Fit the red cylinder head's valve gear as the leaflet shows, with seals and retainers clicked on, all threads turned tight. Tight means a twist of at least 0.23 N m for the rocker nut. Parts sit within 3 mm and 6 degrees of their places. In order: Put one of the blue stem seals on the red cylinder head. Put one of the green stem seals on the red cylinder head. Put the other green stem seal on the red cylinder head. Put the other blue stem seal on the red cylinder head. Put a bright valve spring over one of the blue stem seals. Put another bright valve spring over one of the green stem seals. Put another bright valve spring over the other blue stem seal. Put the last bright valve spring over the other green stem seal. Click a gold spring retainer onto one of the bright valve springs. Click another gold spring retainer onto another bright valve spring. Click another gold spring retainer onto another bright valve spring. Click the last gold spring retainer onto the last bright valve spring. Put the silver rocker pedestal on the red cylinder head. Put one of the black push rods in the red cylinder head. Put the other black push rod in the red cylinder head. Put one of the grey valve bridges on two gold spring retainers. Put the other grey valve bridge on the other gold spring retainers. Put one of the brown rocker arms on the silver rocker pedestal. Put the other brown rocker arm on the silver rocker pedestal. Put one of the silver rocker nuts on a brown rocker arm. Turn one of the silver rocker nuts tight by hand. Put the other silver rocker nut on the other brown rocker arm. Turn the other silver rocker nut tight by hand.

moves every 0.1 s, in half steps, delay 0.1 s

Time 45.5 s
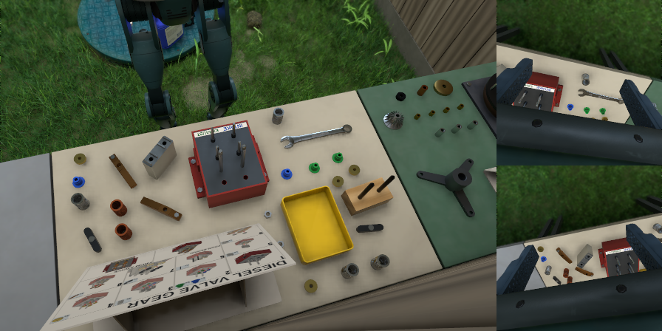C565 R444621423500600500596500528110e372579403 L505645427500600500596500527110e573601459

hold
R480504479494488499500 L523496499494514499500
R449512445489470495500 L560492499484534496500
R429524426485460492500 L584490501478546497500
R424536421483458492500e400570532 L590492502478550499500
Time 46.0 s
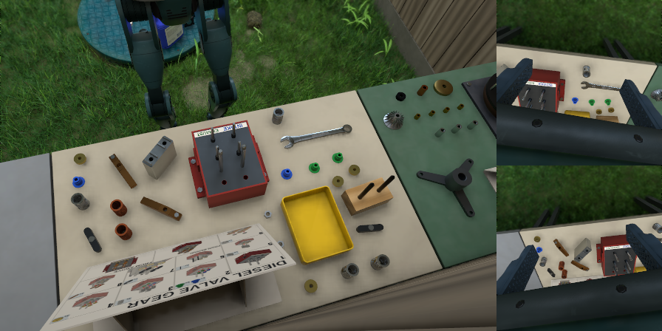C565 R438623416503600495591499541110e366584404 L513644427501600493599500512110e576603464

R429548424483460492500 L590494502477550501500
R434558429486462491500 L590498502477552503500
R437566434486464491500 L566498501482538500500
R441572437488466491500 L531498499490518500500
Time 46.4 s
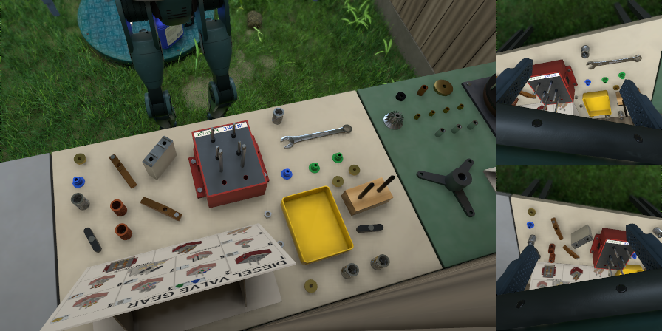C565 R421635398515598485573499568110e341604416 L533643427493597476596500473110e585611494

R455556455491476494500
R478528479495488497500
hold
hold
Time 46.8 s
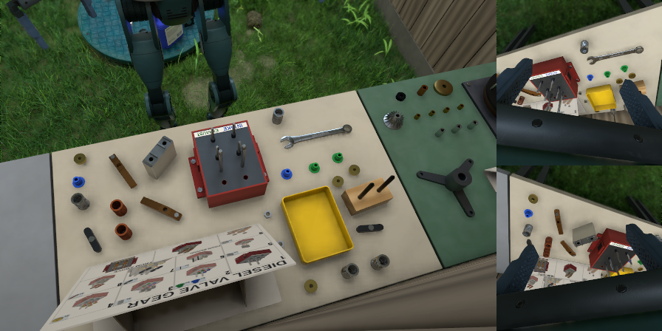C565 R415643392520597483565500576110e334609423 L533643427492596475596500471110e585611496

hold
hold
hold
L498500500
hold
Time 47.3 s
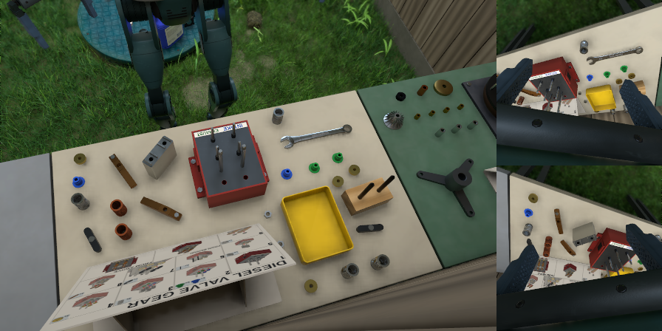C565 R415643392519597483565500576110e334609423 L533643427492596475596500471110e585611495

hold
hold
B501500500
B507502500
B517505500
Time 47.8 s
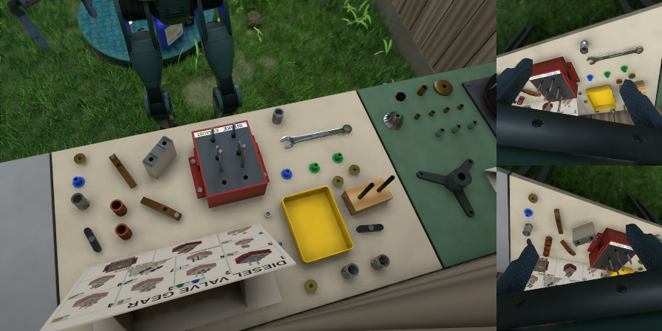C565 R416643392519597483565500576110e334609423 L533643427493596475596500471110e585611495

L503502497502500500500 B529508500
B541510500
B550513500
B557515500
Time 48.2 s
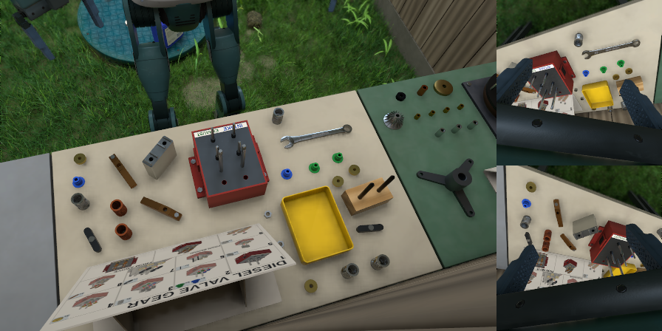C565 R421643383520597483565501576110e340609413 L539642417493597475596500472110e591611485

B561516500
B563516499
B564516499
B562516500
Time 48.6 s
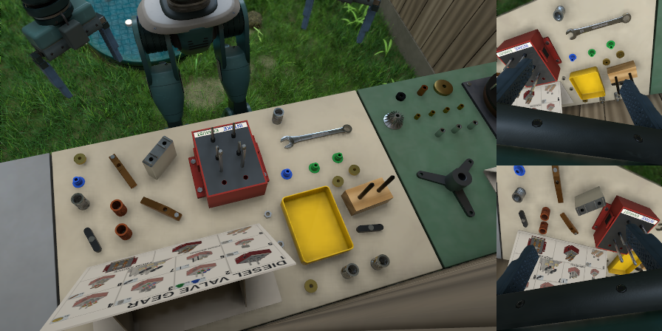C565 R437643357519597483565500576110e357609384 L555643391492597475596500471110e608611456

B557515500
B550514500
B542511500
B532508500
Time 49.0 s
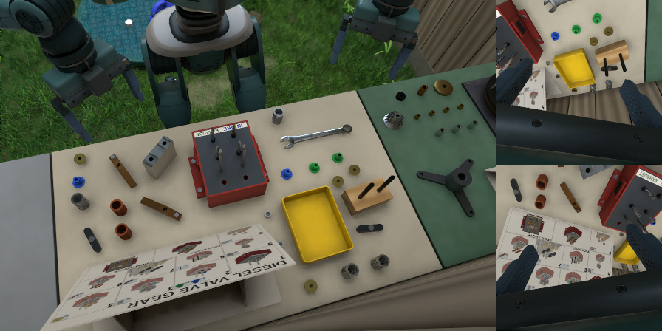C565 R449643336519597483565500576110e369609365 L567643370492597476596500471110e620611436

B521505500
B509503500
hold
hold
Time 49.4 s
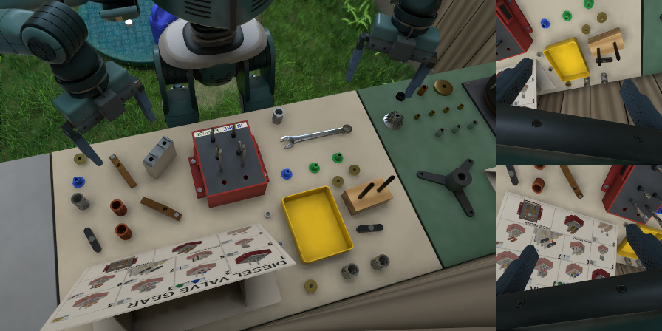C565 R454643329519597483565500576110e372609360 L571643363492597476596500471110e623611431

hold
hold
hold
hold
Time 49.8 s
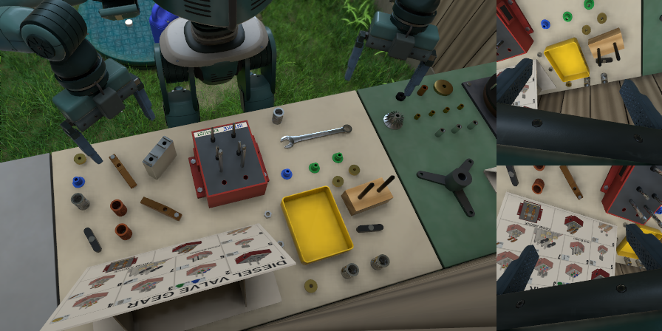C565 R453643329519597483565500576110e372609360 L571643364492597475596500471110e623611432

hold
R500508500e500508500 L500508500e500508500
R500524500e500524500 L500524500e500524500
R500540500e500538500 L500540500e500538500
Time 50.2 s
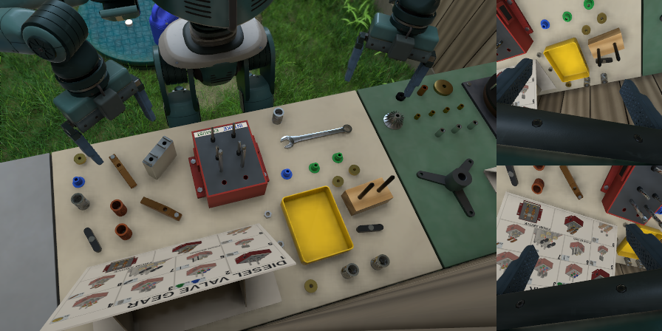C565 R453644329519597483565500576110e372610360 L571644364492597475596500471110e623611432

R500550500e500544502 L500550500e500544502
R500550500e500546502 L500550500e500546502
R500548500e500546500 L500550500e500546500
R500540500e500540500 L500540500e500540500
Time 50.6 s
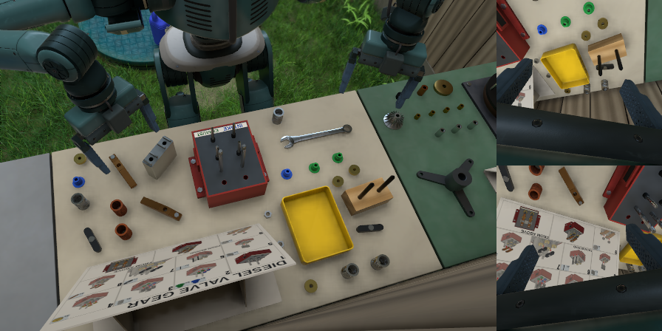C565 R453654329520597483565500576110e372618360 L571654364492597475596500471110e623620432

R500536500e500538500 L500536500e500538500
R500528500e502538498 L500526500e499538496
R500514500 L500512500
hold
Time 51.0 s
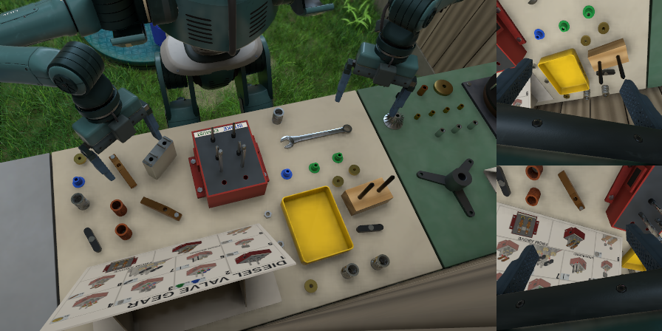C565 R453662329519597483565500576110e372627360 L571661364492597475596500471110e623629432

L500500500
hold
hold
E501499
E506490
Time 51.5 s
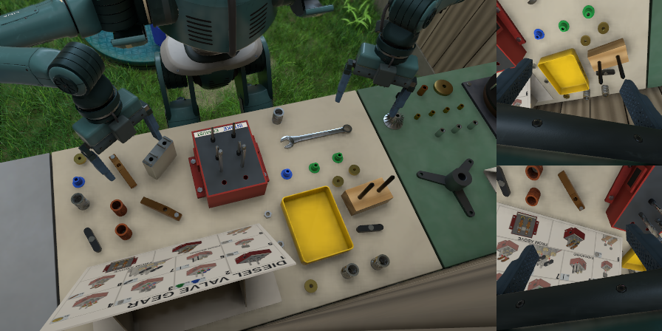C565 R453661329519597483565500576110e372628360 L571661364492597475596500471110e623629432

E513479
E516476
hold
hold
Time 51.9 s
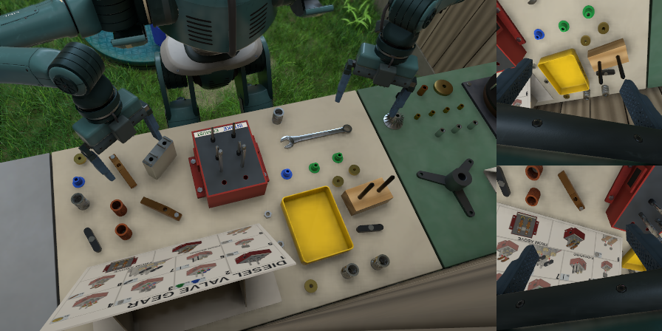C565 R453661329519597483565500576110e372628360 L571661364492597475596500471110e623629432

hold
hold
hold
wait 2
R467532507500514500460 L476532489500494500460
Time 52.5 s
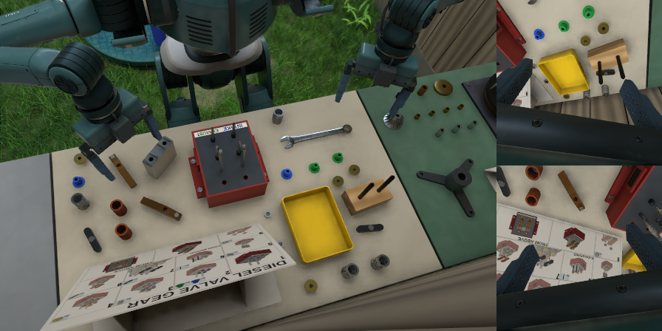C565 R453661329519597483565500576110e372628360 L571661364492597475596500471110e623629432

R432564511500530500460 L452564478500490500460
R414580516500536500460 L439578474500488500460
R416578517500536500460 L439576474500488500460
R418574517500534500460 L441574474500488500460
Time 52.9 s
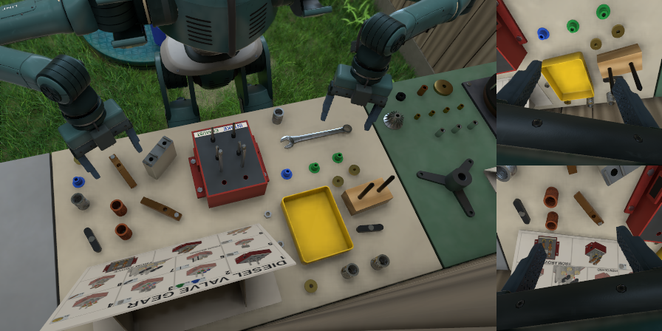C565 R437676332515597479581500558079e362634379 L560676359494597475598500479080e622633419

R416574515500534500461 L440574472498488499460
R412572516500534500500 L438572471498488499500
R412572516500534500500 L438572471500488500500
R411570518500536500500e496496584 L438572471500486500500e460534424
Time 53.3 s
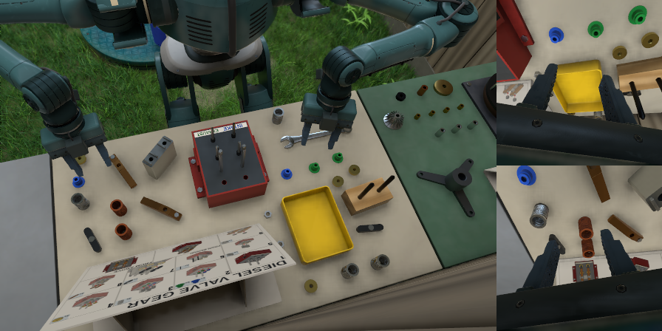C565 R421690335510596476592500539048e359634396 L548690354497597474599500487049e617638406

R414570516502538501500 L441572474500486500500
R425572513500536500500 L458574481498490499500
R440570512499532502500 L474574488498494499500
R469542507499520502500 L489552495499496502500
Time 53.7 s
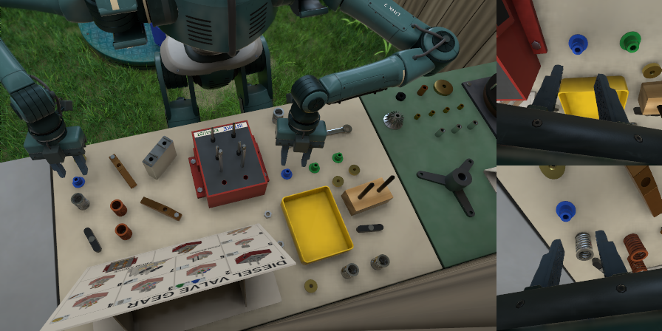C565 R404706338504597474599500514040e359632410 L537706349499597474600500496040e608646392

R491514503 L497526497
R498502499500502500500
R500500500 L500502500
hold
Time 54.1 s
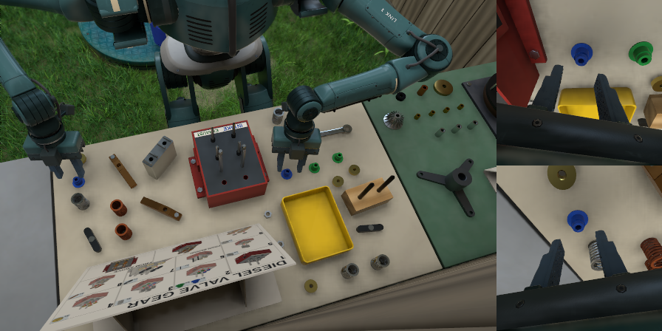C565 R401710338502597474600500508040e359632411 L536711348499597474600501497040e607651391

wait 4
L501500502
hold
hold
hold
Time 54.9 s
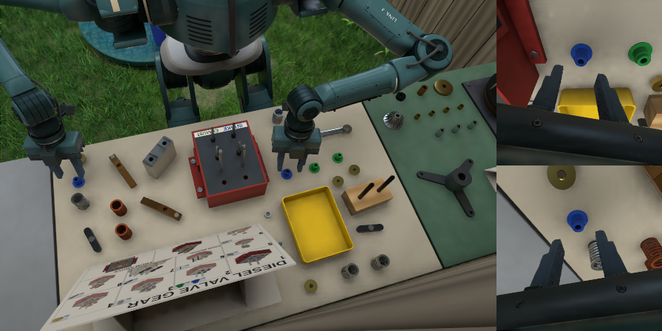C565 R401709338502597474600500508040e359632411 L536711349499597474600501497040e607651391

L500526500501498498500
L501548498
L498550499
L500536500
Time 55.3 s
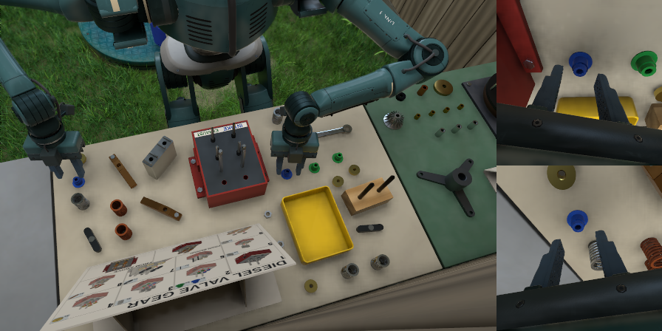C565 R401710338502597474600500508040e359632411 L536717349500597475600500498040e606653391

L500518500
hold
L500500500
L500500500500500500468
hold
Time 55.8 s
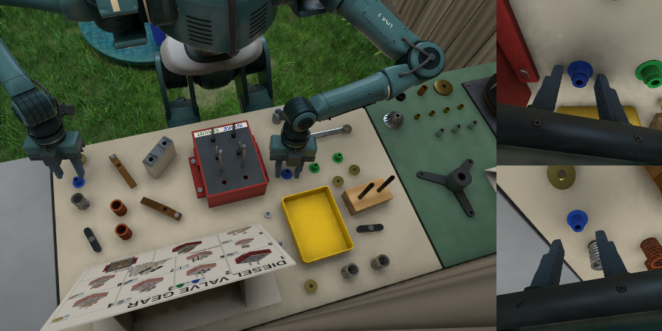C565 R401710338502597474600500508040e359632411 L536721349500597474600500498040e605655391

hold
hold
hold
hold
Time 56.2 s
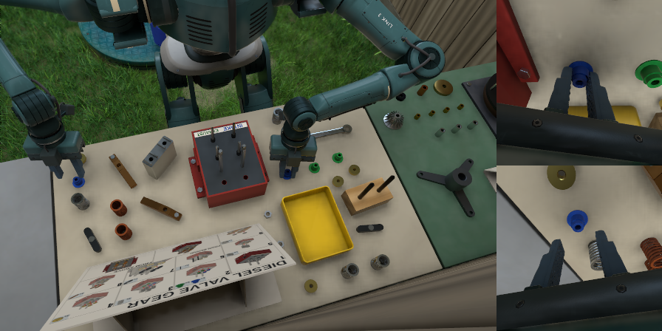C565 R401710338502597474600500508040e359632411 L536721348500597474600500498019e605655391

L499492502
L499454502
L498412501
L483396514500498500500
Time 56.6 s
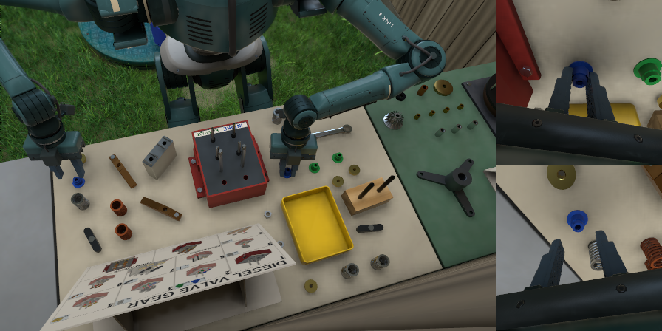C565 R401710338502597474600500508040e359632411 L536717349500597474600500498019e606654391

L464404531500496500500
L443416537500494500500
L427426535500492500500
L414436524500490500500
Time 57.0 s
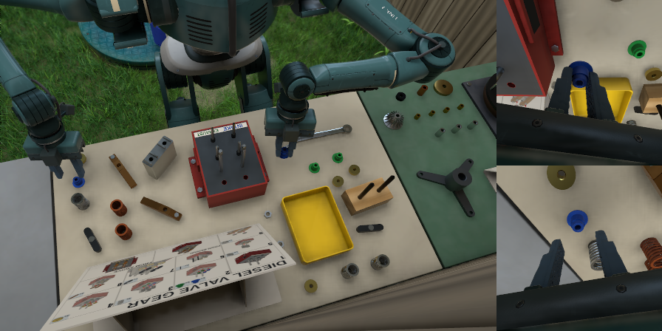C565 R401709338502597474600500508040e359632411 L529696354500597474600500500019e603645385

L407444510500490500500
L409460490500492500500
L418478476500492500500e415464448
L444490479500494500500e443462468
